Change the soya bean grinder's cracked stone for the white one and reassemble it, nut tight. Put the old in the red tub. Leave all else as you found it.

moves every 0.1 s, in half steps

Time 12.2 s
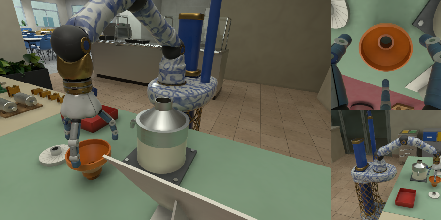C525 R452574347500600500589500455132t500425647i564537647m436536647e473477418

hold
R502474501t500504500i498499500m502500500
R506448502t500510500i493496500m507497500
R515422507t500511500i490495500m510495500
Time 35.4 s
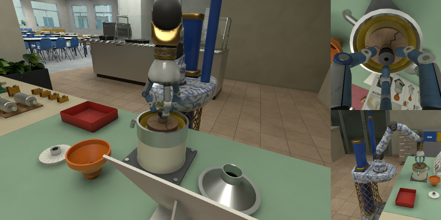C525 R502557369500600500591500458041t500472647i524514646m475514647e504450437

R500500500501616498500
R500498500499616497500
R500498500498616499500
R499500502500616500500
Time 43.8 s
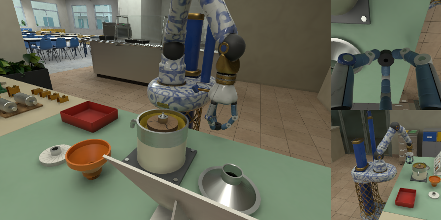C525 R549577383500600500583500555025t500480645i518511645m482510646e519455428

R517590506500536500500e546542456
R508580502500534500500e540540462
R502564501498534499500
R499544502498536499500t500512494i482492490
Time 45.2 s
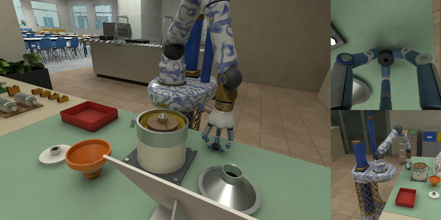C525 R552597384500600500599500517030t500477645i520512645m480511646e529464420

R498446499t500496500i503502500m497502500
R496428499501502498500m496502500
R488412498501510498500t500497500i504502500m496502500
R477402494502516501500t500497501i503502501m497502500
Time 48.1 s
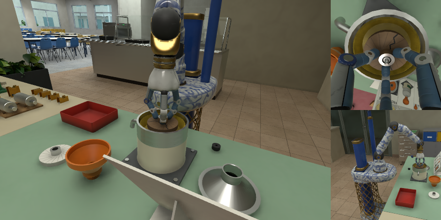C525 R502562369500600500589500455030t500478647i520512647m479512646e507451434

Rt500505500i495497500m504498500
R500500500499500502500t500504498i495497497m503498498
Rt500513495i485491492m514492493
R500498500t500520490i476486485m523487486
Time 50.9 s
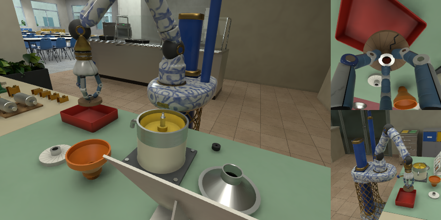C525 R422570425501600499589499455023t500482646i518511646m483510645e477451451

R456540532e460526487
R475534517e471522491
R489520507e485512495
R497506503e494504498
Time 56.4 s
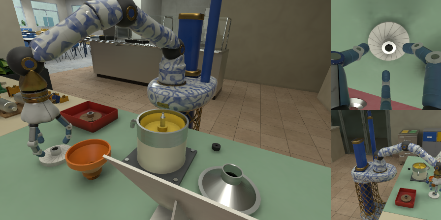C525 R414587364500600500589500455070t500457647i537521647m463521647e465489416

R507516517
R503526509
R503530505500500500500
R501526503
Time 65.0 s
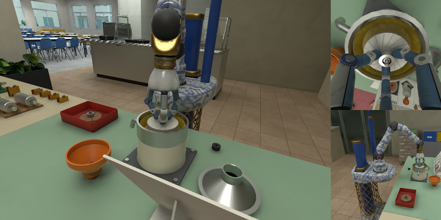C525 R501562369500600500589500455027t500481646i519512646m480511647e510451434

R500484500t500499500i501501500m499501500
R500468500t500498500i501501500m499501500
R501452503t500489500i507504500m493504500
R505448504t500484500i512506500m488506500
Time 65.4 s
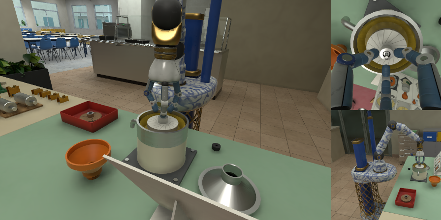C525 R502555369500600499589500455038t500474646i523514647m476514647e510449437

R523456507502490501500t500482500i516508500m485508500
R545470510502480501500t500486500
R572486517501476498500i507504500m493504500
R591500525501476498500
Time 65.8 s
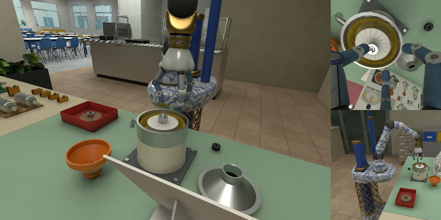C525 R513550372500600500595500467069t500457646i537521647m464521647e512446442

R602510529500476500500
R604518530500476500500
R602530529501474498500
R598542528501474498500
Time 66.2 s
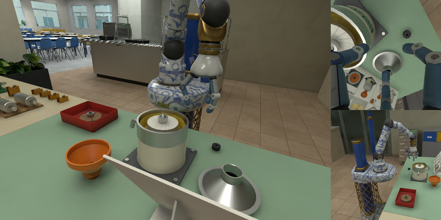C525 R534555379500600500599500485070t500457646i537521647m463521647e518446444

R587560524500476500500
R575576520500476500500
R558590517501476498500
R542598512501476498500
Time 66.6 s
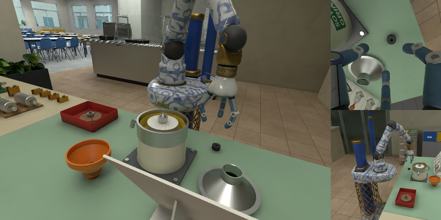C525 R549572383500600500600500503070t500457646i537521647m463521647e524450436

R525596506501476498500
R513588504498476499500
R506570502498486499500
R501552503e519526473
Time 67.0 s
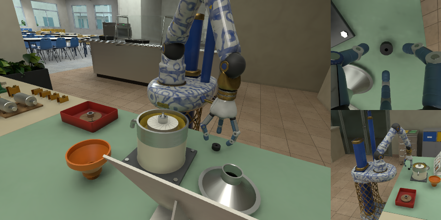C525 R552589384500600500599500516070t500457646i537521647m463521647e529459425

R498528499
hold
R500500500
hold
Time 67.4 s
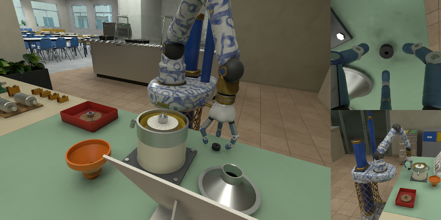C525 R552591384500600500599500516070t500457646i537521647m463521647e531461423

hold
hold
R498508499t500505501i495497500m505497500
R500520500t500511501i490494500m510494500
R500526500t500512500i490494500m511494500
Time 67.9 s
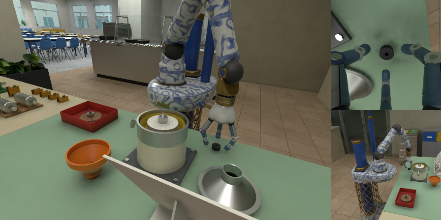C525 R552593384500600500599500516060t500462647i533519647m467519647e531462422

R500526500t500513500i489494500m511494500
R498520499t500513500i489494500m511494500
R498512499t500512500i489494500m511494500
R500506500t500503499i496498499m505497499
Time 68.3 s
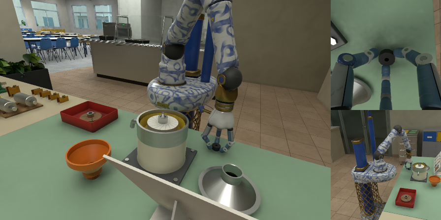C525 R552597383500600500599500516033t500477647i522513647m478513647e532465420

Rt500508496i490494495m511494495
Rt500513494i483490491m517490491
Rt500517492i480489489m520489488
Rt500516493m520489489
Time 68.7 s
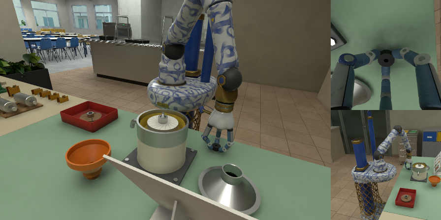C525 R552598383500600500599500516025t500480646i518510646m482510646e533465420

R500498500t500515493
R500486500
R498472499500496500500
R497460501500484500500
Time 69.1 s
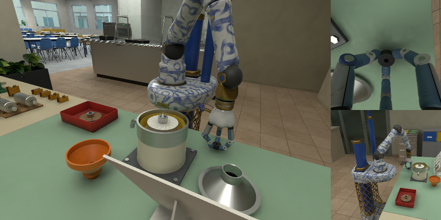C525 R552596383500600500599500516025t500480646i518511646m482511646e532463421

R496450501500472500500
R494436498500466500500
R489424496500464500500
R479420493500464500500
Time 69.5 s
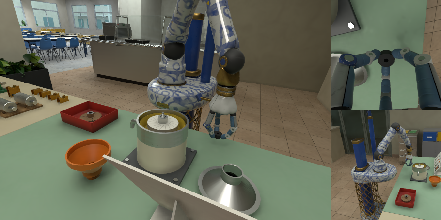C525 R550582383500600499592500539025t500480646i518511646m482511646e525456428

R471418493502464501500
R461422490502464501500
R454426487500462500500
R444434484500464500500
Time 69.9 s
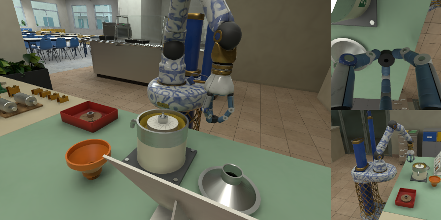C525 R543566381500600499578500562025t500480646i518511646m482511646e516449436

R437444482502464501500
R429454479501464503500
R423462477499464502500e478494516
R419468478499464502500
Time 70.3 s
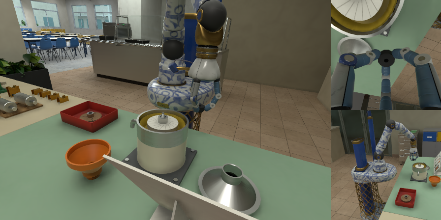C525 R528555377500600500559500581025t500480646i518511646m482511646e510447441

R419474478502464501500
R419478478502464501500
R421482478499464502500
R432486482499464502500
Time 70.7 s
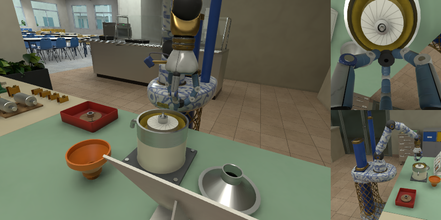C525 R511550372501600500536500593025t500480646i518511646m482511646e504447442

R444490484499464502500
R458500486499464502500
R471508493500464500500
R486518498500464500500m519488489e454512492
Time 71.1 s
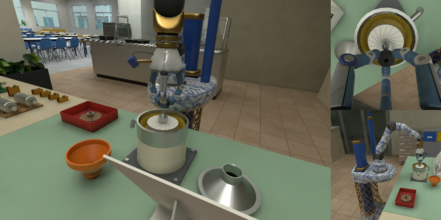C525 R502550369500600500510500600025t500480646i518511646m482511646e499448440

R496520499499466502500e437518494
R498512499497480501500e454514498
hold
hold
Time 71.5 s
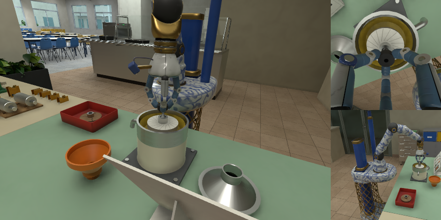C525 R502553369500600499494500600025t500480646i518511646m482510646e490451439

R500500500501500498500
R498500499
hold
hold
R501502498
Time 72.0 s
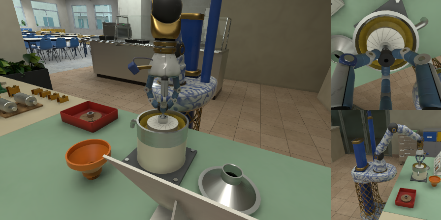C525 R502553369500600500493500600025t500480646i518511646m482510646e490451439

R503506499
R503508499e487506494
R500508500e483508494
R498508499e485508495
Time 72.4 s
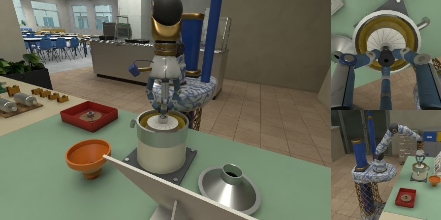C525 R502554369500600500494500600025t500480646i518511646m482510646e488452438

R500510500e489508494
R500510500e489506494
R500510500e489508494
R500510500e491506495
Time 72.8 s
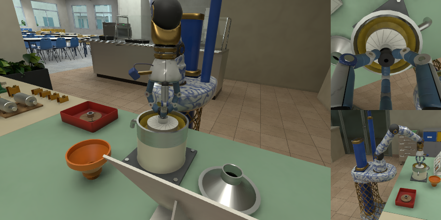C525 R502556369500600500493500600025t500480646i518511646m482510646e486453437

R500508500i481488489
R500504500
hold
hold
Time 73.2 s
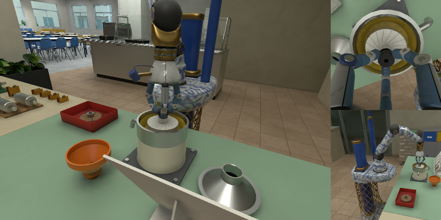C525 R502557369500600500494500600025t500480646i518511646m482510646e485454437

R498504499500544500500
R498504499500588500500
R498504499502608501500t500516492i480488489m520487488
R498504499500610500500
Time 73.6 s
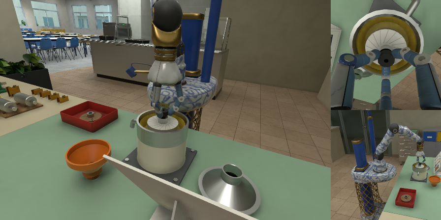C525 R502557369500600500542500591025t500480646i518510646m482510646e489453437

R500504500500610500500
R500504500501610498500
R500504500501612498500
R500504500500612500500
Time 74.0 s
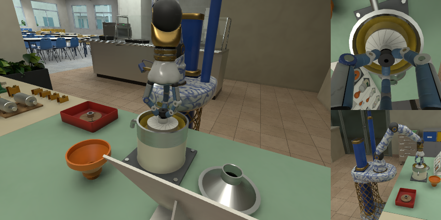C525 R502557369500600500595500532025t500480646i519510646m482510646e495451437

R501504498500610500500
R501504498501610498500
R501504498501610498500
R501504498500610500500
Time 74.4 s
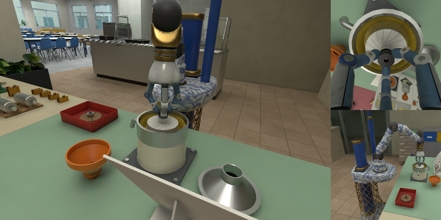C525 R502557369500600500589500455025t500480646i519509646m483510646e499450436

R501504498500610500500
R501504498498612499500
R501504498498612499500
R501504498501610498500i479490489m518488490
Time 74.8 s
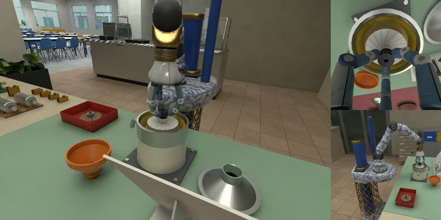C525 R502557369500600500529500404025t500480646i519509646m483510646e504450436

R501504498501610498500
R501504498498610499500
R501504498498610499500
R501504498498612499500
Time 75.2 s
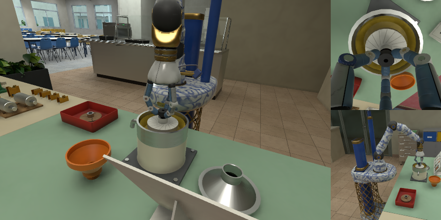C525 R502558369500600500444500417025t500480646i518510645m482510646e508450436

R499504497500612500500
R499504497500610500500
R499504497498610499500
R499504497498610499500
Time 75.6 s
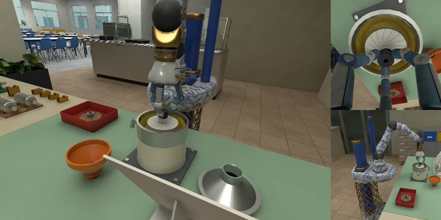C525 R502558369500600500401500483025t500480646i518510645m482509646e512450435

R499504497498610499500
R499504497500610500500
R498504499500612500500m520488489
R498504499500612500500
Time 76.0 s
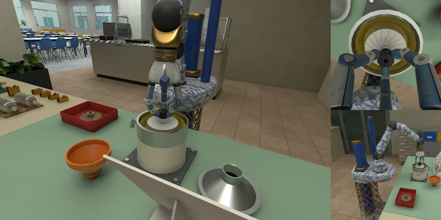C525 R502558369500600500419500559025t500480646i518510645m482509646e517450435

R498504499498610499500
R499504497498610499500
R501504498500610500500
R501504498500608500500
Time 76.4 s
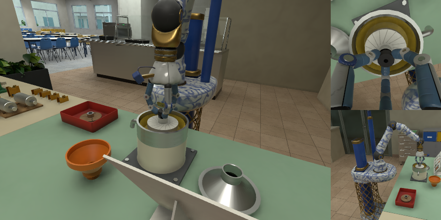C525 R502558369500600500486500599025t500480646i518510645m482510646e521451434

R500504500500596500500e536510493
R500504500500582500500e554520488
R500506500500570500500e588538480
R500504500499544502500e575534484
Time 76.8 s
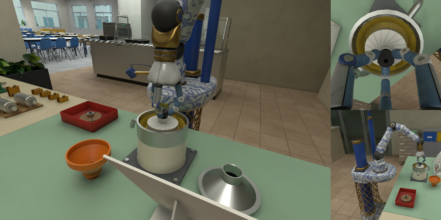C525 R502558369500600500541500591025t500480646i518510645m482510646e533455432

R501502498499518502500
hold
hold
R500500500t500512495i485491493m516491492
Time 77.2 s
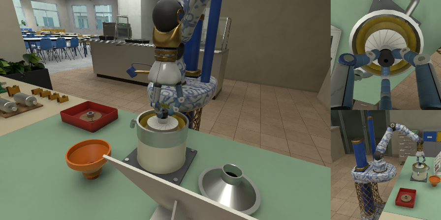C525 R502558369500600500544500590025t500480646i518510646m482510646e537457431

R500496500500498500500t500504499i495497498m505497498
R500496500500490500500t500499500i500501500m499500500e511506497
R500496500500476500500i501501500m499501500e516508497
R500498500500440500500t500499499m499501499
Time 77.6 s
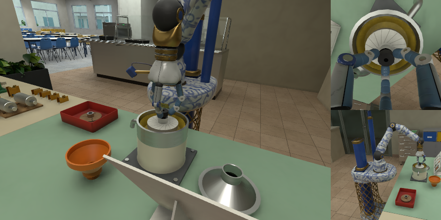C525 R502557369500600500532500595029t500478646i520512646m480510646e539458431

R500498500502406501500t500498499i502500499m499501499
R498498499502390501500t500496500i503501499m497502500
R500498500500386500500
R500500500500386500500m497502500
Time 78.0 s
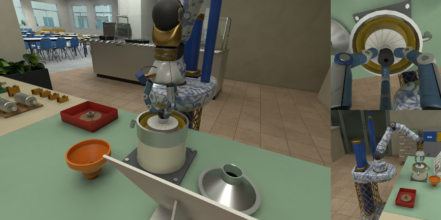C525 R502557369500600500454500589036t500474646i522513646m477512646e532455432

R500500500500386500500t500498501i502501501
R501498498500386500500
R500498500500386500500m499501501
R499498502500386500500t500499500
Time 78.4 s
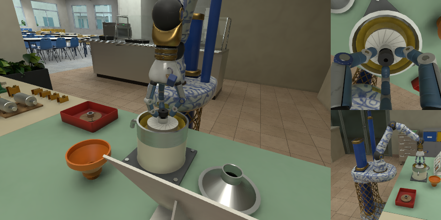C525 R502557369500600500403500525040t500472647i524514646m475514646e525452434

R499500502500386500500
R500500500500386500500
R500500500502386501500
R500500500502386501500
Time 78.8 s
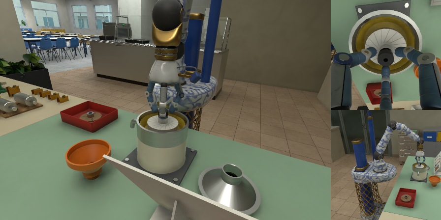C525 R502557369500600500417500444040t500472647i524514646m475514647e519451435

R498500499500386500500
R498498499500386500500
R500498500500386500500
R502500501502386501500
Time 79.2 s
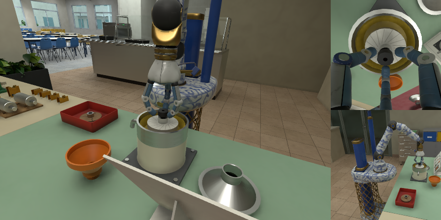C525 R502557369500600500486500401040t500472647i524514646m475514647e514450436

R500500500502386501500
R500500500500386500500
R500500500500386500500
R500500500499386502500
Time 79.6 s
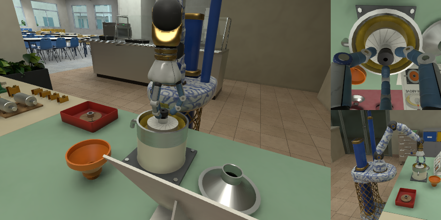C525 R502557369500600500564500423040t500472647i524514646m475514647e509450436

R500498500500386500500e487500502
R499498502502386501500
R500500500502386501500
R500500500499386502500
